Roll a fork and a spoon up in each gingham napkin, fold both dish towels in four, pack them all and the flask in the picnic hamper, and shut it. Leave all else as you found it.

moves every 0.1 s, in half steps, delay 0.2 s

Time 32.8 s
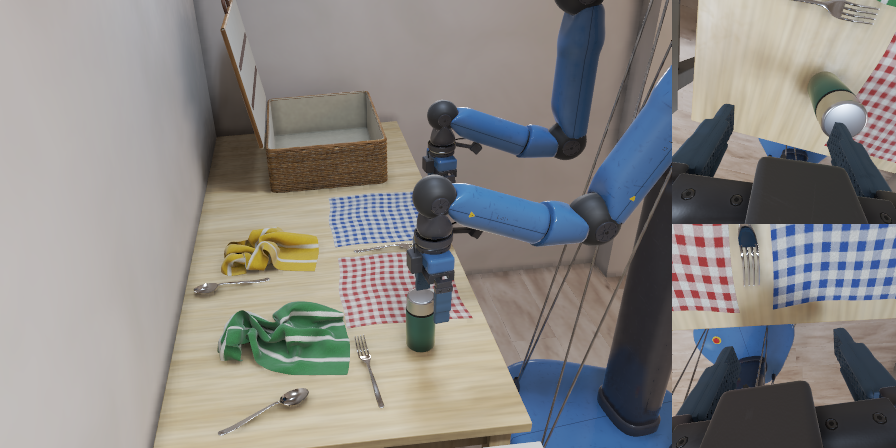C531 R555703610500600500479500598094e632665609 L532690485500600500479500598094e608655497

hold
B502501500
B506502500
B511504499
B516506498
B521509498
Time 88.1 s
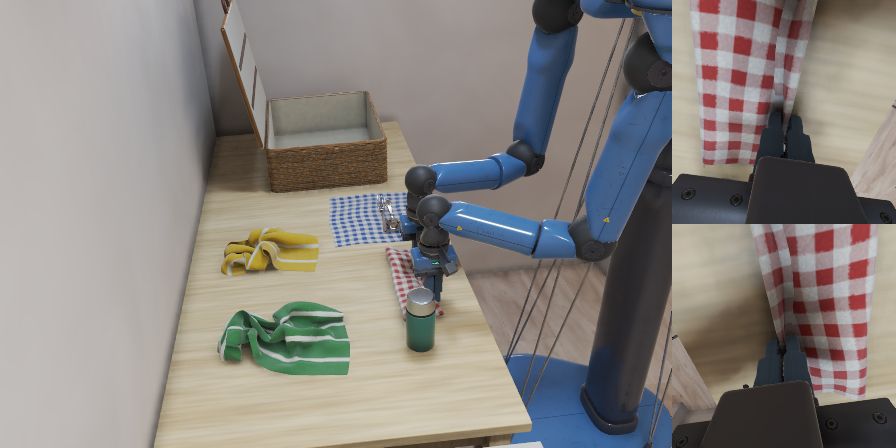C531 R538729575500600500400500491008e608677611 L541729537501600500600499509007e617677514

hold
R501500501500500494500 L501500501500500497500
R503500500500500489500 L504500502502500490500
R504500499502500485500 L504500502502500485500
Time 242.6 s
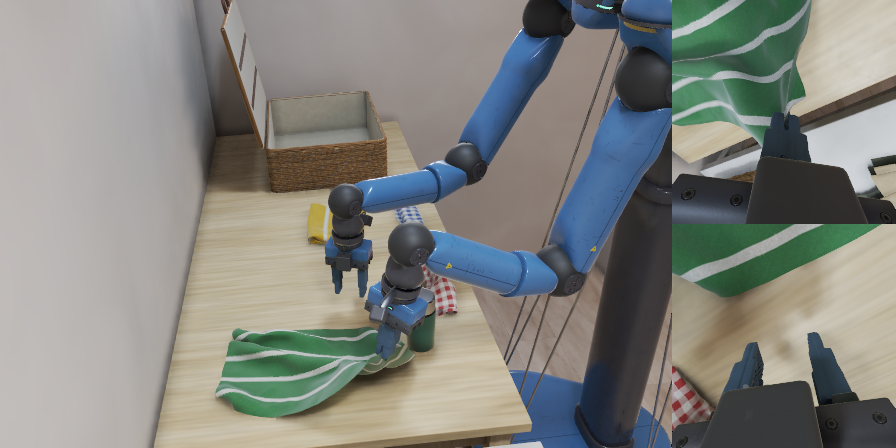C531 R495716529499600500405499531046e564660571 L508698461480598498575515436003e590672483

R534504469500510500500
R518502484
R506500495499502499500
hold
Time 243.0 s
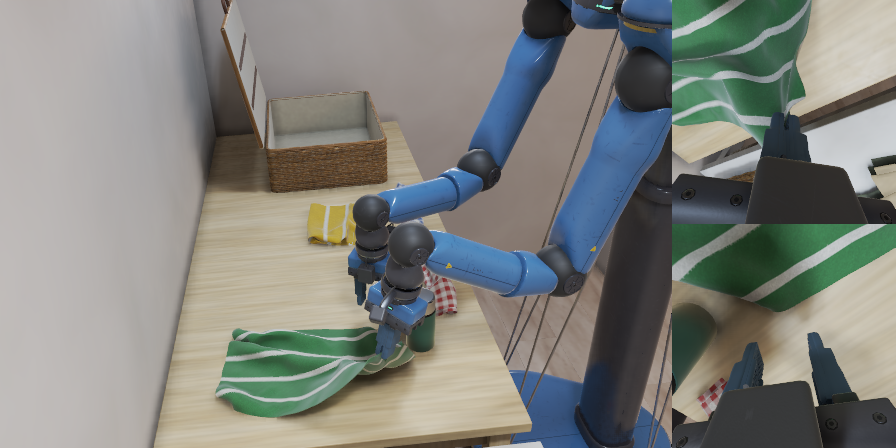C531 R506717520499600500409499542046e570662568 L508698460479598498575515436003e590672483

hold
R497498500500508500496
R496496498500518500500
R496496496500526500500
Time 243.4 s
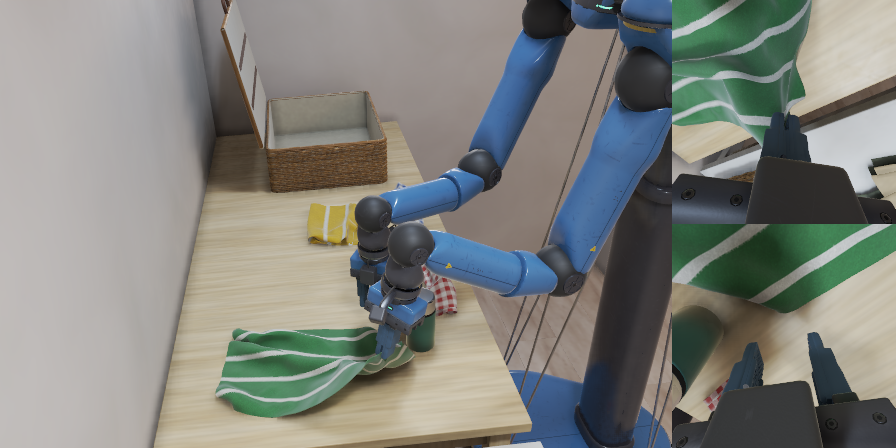C531 R507717519500600500410500543046e570662568 L508698461480598498575515436003e590672483

R496498496500534500500
R495498494500536500500
R493496495500536500500
R496496496500536500500
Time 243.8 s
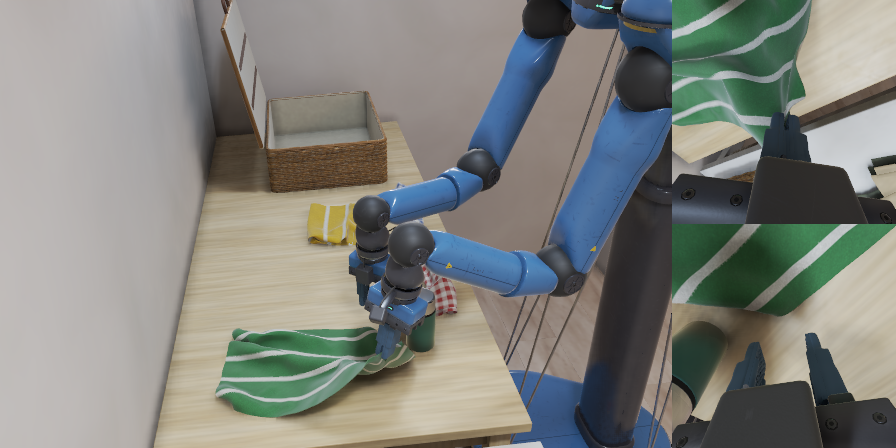C531 R506717518500600500419500559042e569662567 L508698461479598498575515436003e590672483

R496498496500536500500
R495498494500536500500
R495498494500536500500
R496500496500536500500
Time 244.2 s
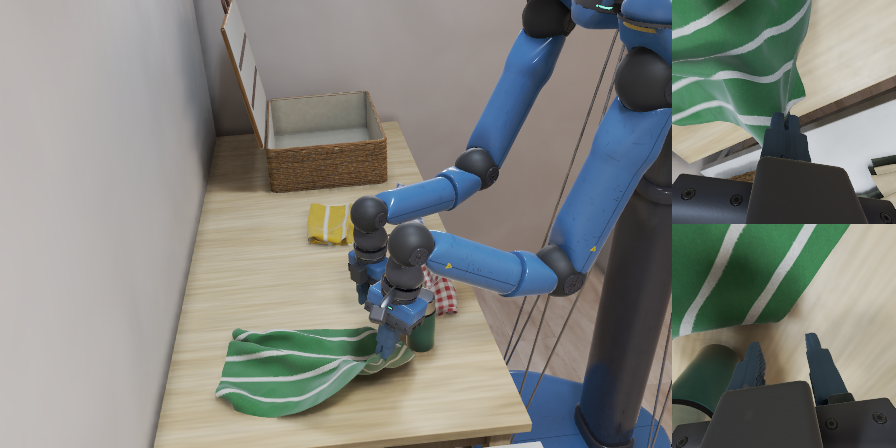C531 R505716517500600500439500579042e568660566 L508698461480598498575515436003e590672483

R496500496500536500500
R495498494500538500500
R495498494500536500500
R496498496500536500500
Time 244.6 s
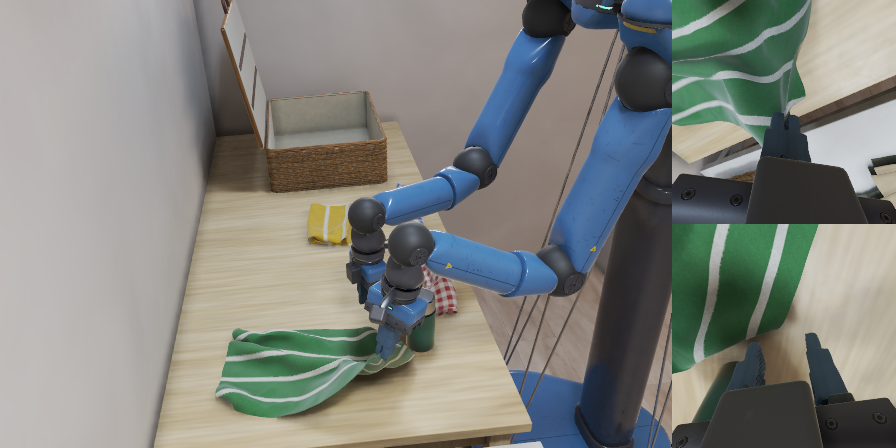C531 R504716516500600500463500593042e567659565 L508698461480598498575515436003e590672483

R496500496500536500500
R496500493500536500500
R496500493500536500500
R496500493500536500500
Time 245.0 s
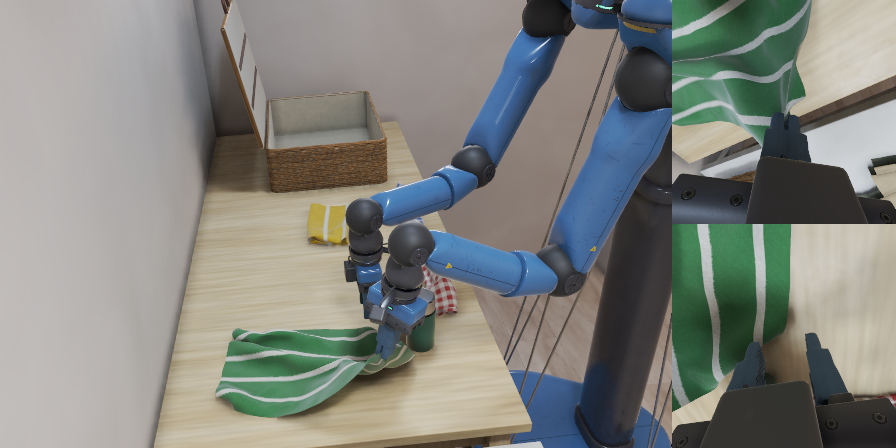C531 R502716515500600500491500600042e565658564 L508698461479598498575515436003e590672483

R495500494500536500500
R496502496500536500500
R497504494500536500500
R496504493500536500500
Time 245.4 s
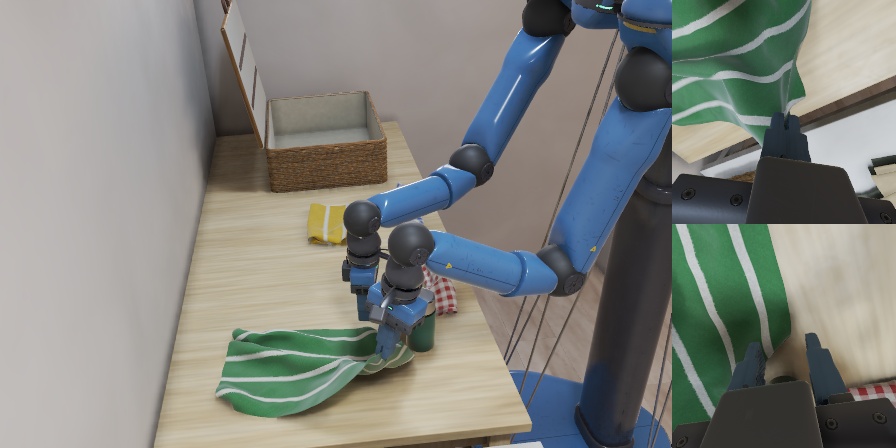C531 R501716513500600500519500598042e564656563 L508698461479598498575515436003e590672483

R496502493500536500500
R496504493500536500500
R497506494500536500500
R496504493499536501500
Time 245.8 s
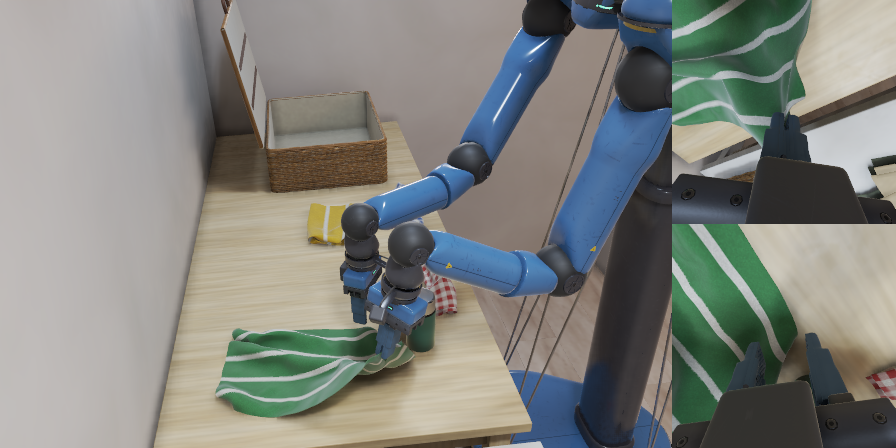C531 R500717512501600500546500589042e563655561 L508698461479598498575515436003e590672483

R498504491500536503500
R499504493500534500500
R497504494500530500500
R497504494500524500500
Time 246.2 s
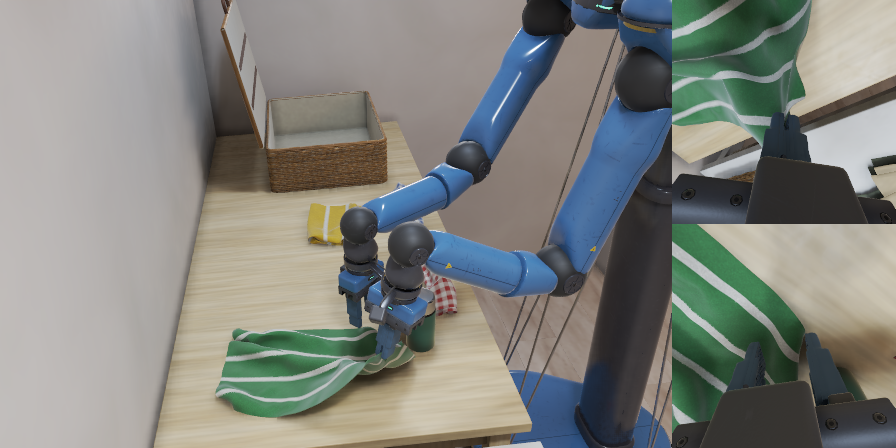C531 R500718510500600500569500573042e562653560 L508698461480598498575515436003e590672483

R500504497500516500500
R499500499500508500500
hold
hold
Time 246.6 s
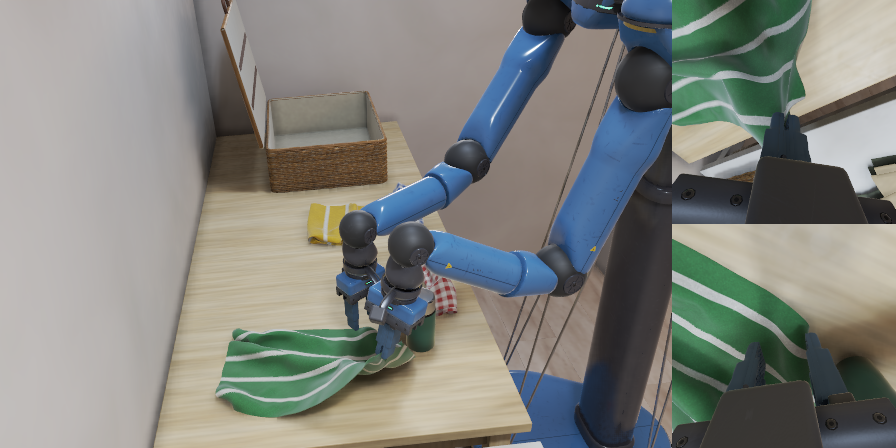C531 R499720509500600500581500558042e561652559 L508698461480598498575515436003e590672483

hold
R508508503
R514516506
R514522506
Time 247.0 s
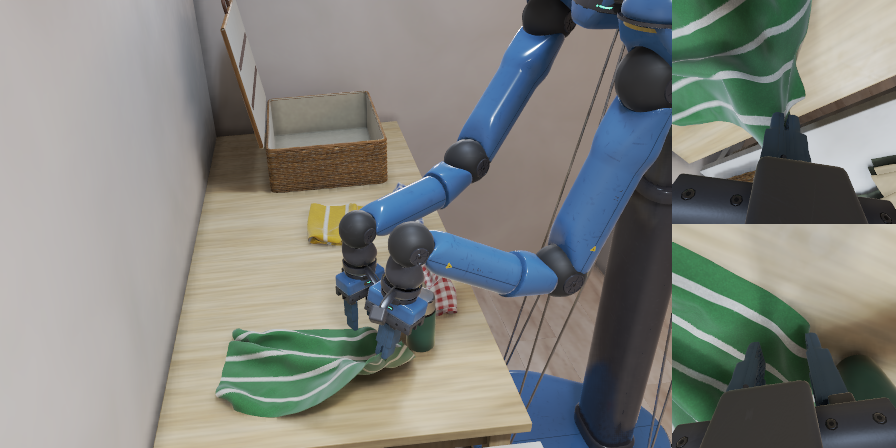C531 R499719509500600500582500558042e561652559 L508698461480598498575515436003e590672483

R511528506499502501500
R508534503
R504534502500500500500
R500526500
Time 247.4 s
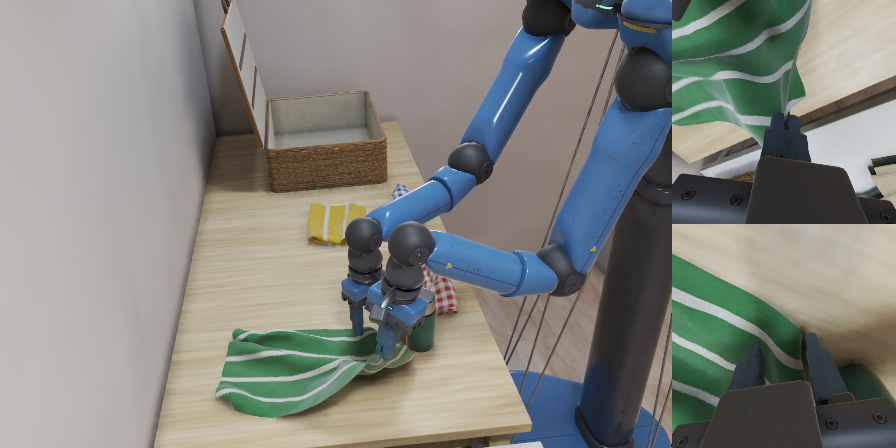C531 R502725510500600500582500557042e563655561 L508698461479598498575515436003e590672483

R500520500
hold
hold
hold
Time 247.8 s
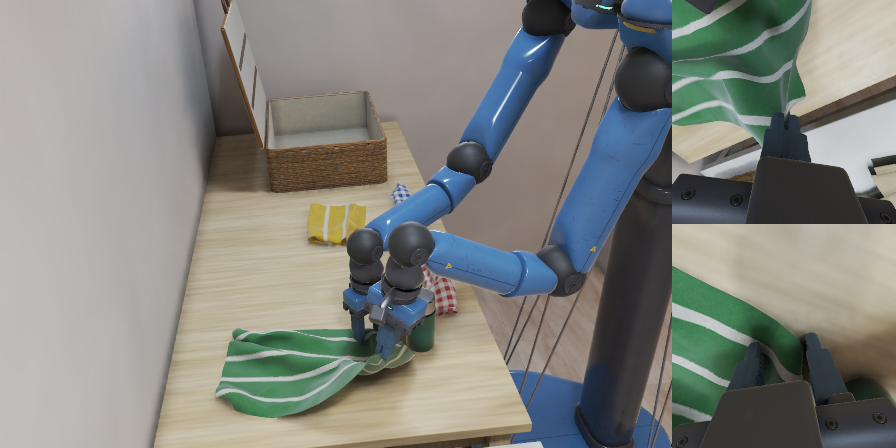C531 R502731510500600500582500557042e562654560 L508698460480598498575515436003e590672483

hold
R500502500
R500504500
R500506500
R501506501
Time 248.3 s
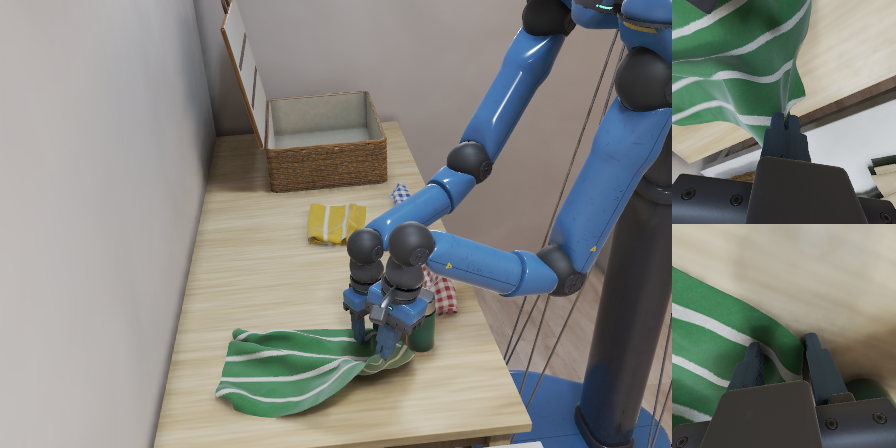C531 R502731510500600500582500557042e562654560 L508698461479598498575515436003e590672483

R501506501
hold
hold
R501506501501500499497
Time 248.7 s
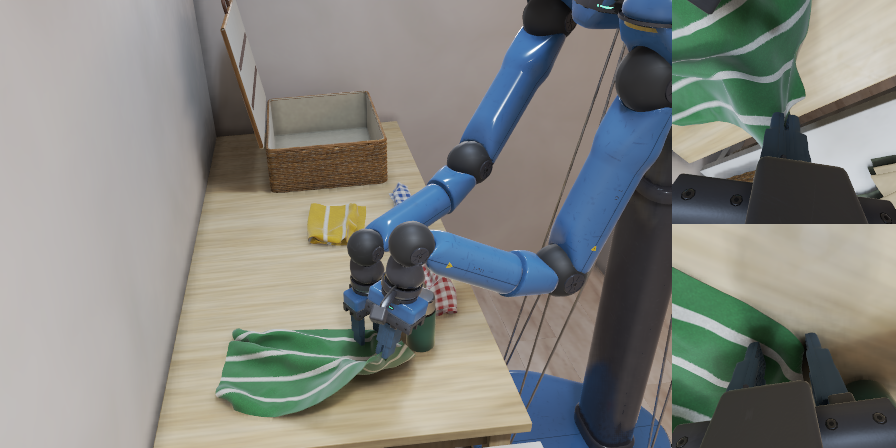C531 R502731510499600499582501557042e562653560 L508697461479598498575515436003e590672483

hold
hold
R503506503501500499497
R503508503
R504508502501500499497
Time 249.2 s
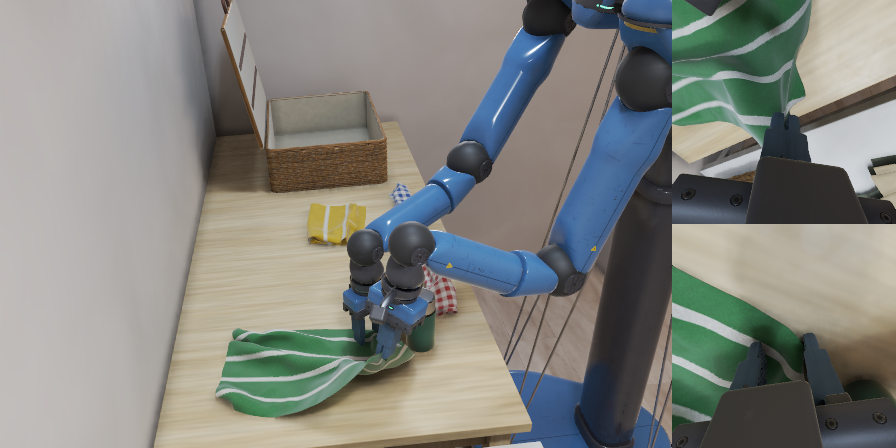C531 R502731510499600500582501557039e562653560 L508698461479598498575515436003e590672483

hold
R504506504501500499497
hold
R503508503501500499497
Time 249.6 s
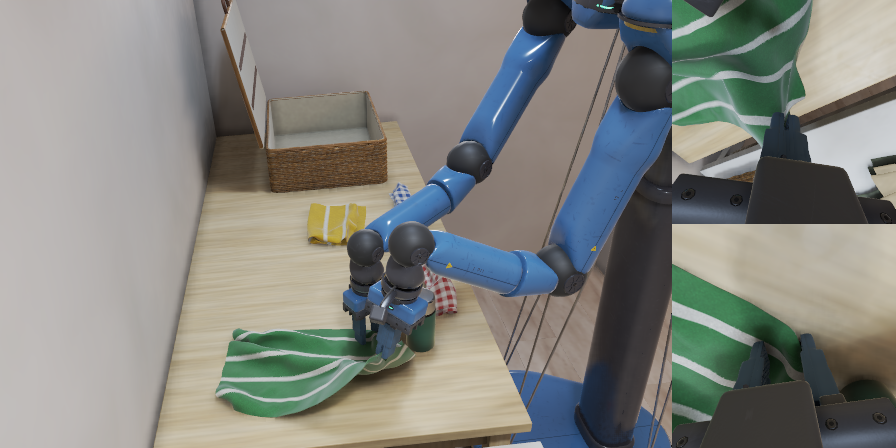C531 R502731510499600500582501557033e562653560 L508698461479598498575515436003e590672483

hold
R506508503500500497497
hold
R504508504501500499497
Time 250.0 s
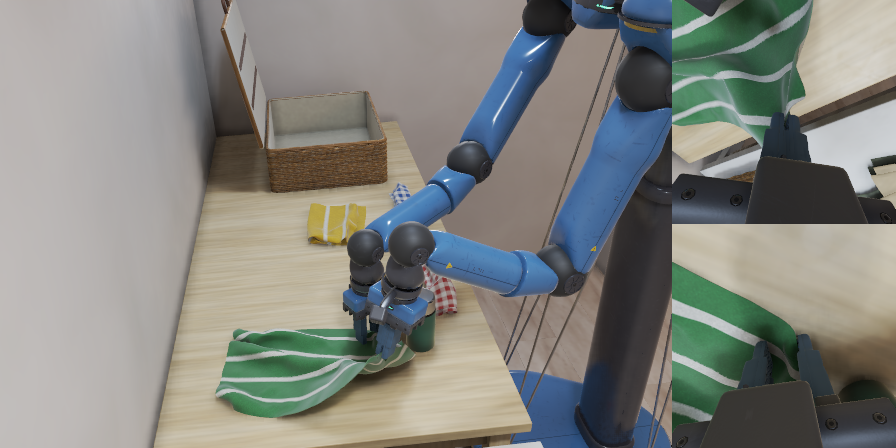C531 R502731510499600499582501557028e562653560 L508698461479598498575515436003e590672483

hold
R504508504503500497497
hold
R504508504501500499497
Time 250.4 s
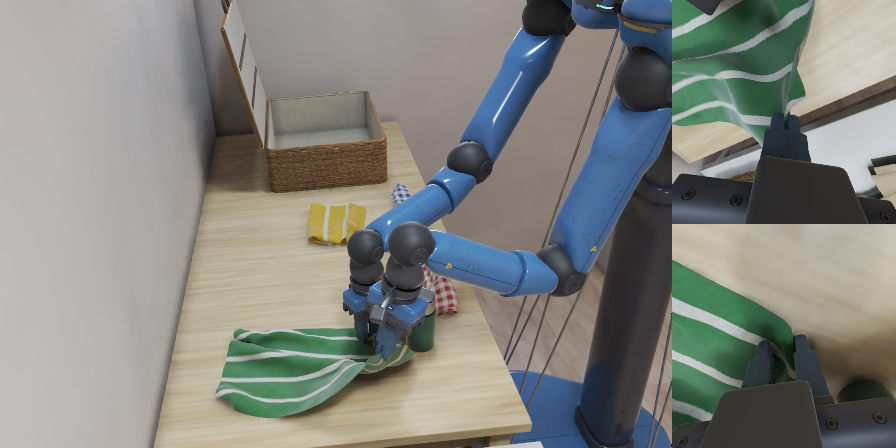C531 R502731510499600499582502557023e562654560 L508698461479598498575515436003e590672483

hold
R504510504501500499497
R504508504
R504508504501500499497
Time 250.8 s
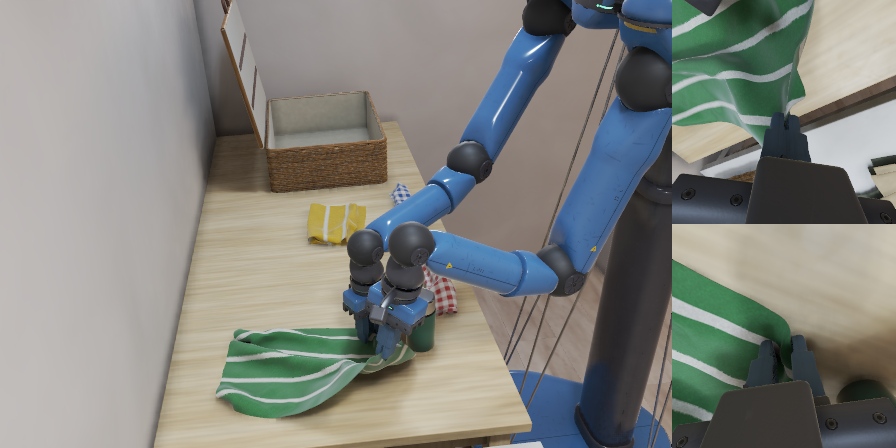C531 R502731510499600499582501557019e562653560 L508698461479598498575515436003e590672483

hold
R504508504501500499497
hold
hold
hold
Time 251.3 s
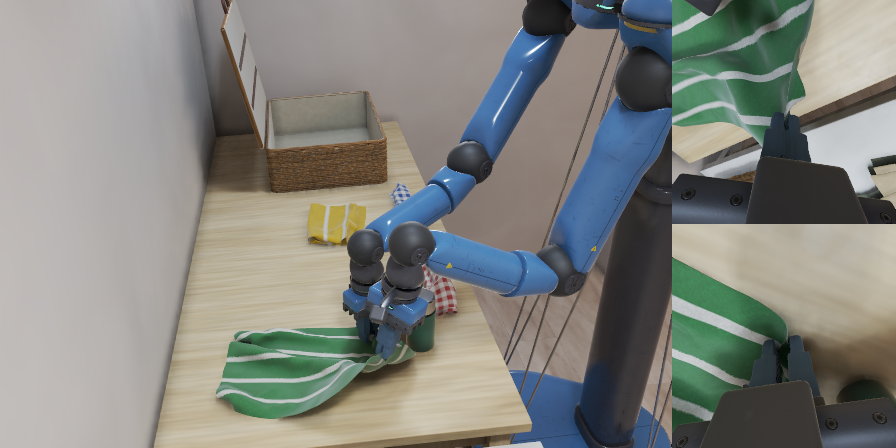C531 R502731510499600499582502557013e562654560 L508698461479598498575515436003e590672483

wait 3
R504508504503500497493
R506508503503500497493
R506508503501500499493
R504506504
R498492507500498500495 L496496498499500501500
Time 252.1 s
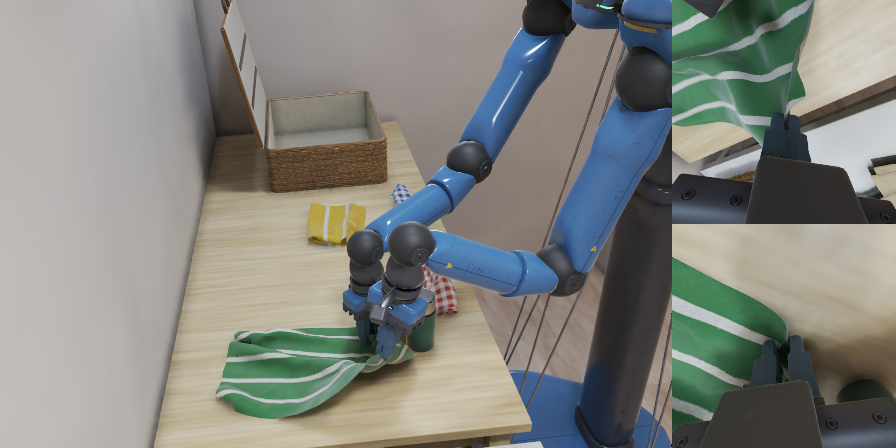C531 R502731510499600500582501557011e562653560 L508698461479598498575515436003e590672483

R494472508501496504495 L492490494498502504500
R484446509500492508495 L489484494497504508500
R481434512501490510500 L487480495495504510500
R478430515500490511500 L489476497495504510500
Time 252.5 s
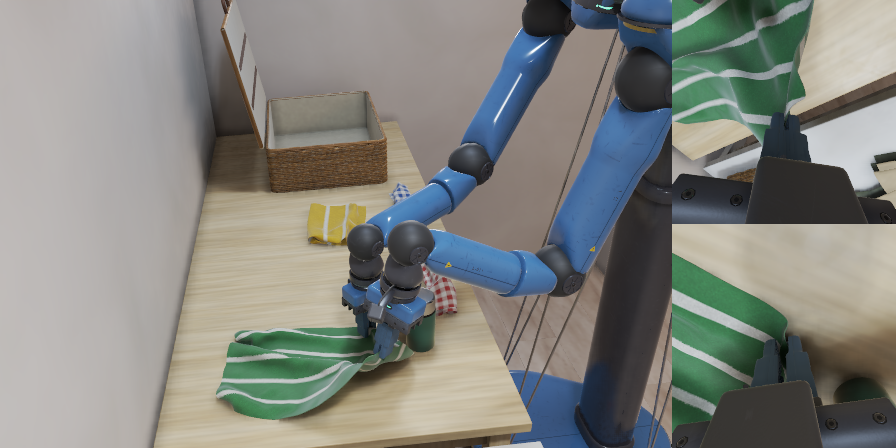C531 R501727511497600500580503559010e563655561 L506696460477597498574516435003e589672483

R480430516500490511500 L490474498495504510500
R479432519499490514500 L492472500495502513500
R478434523499490517500 L496470504495500513500
R479436527498488518500 L495466513497498514500
